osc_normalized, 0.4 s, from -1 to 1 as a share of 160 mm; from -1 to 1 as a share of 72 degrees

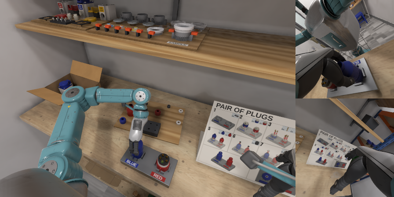R 491 -75 342, 9 11 -99, 99 6 10, 96, tips 15 -12 123, 21 106 124, 4 106 125. L 350 289 105, 0 -1 -100, 65 76 0, 52, tips 15 -13 124, 21 -79 125, 4 -79 125. Base. Camera 202 -31 668, 42 64 -65, 84 -55 0

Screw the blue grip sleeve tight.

[0.000, 0.000, 0.000, 0.000, 0.000, 0.000, -1.00, 0.000, 0.000, 0.000, 0.000, 0.000, 0.000, 0.000, 0.000, 0.000, 0.002, 0.003, -0.001, 0.004, -0.001, -0.553, 0.21, -0.003, 0.069, 0.008, 0.006, -0.050, 0.005, -0.003, -0.024, 0.004, 0.000, 0.000, 0.000]
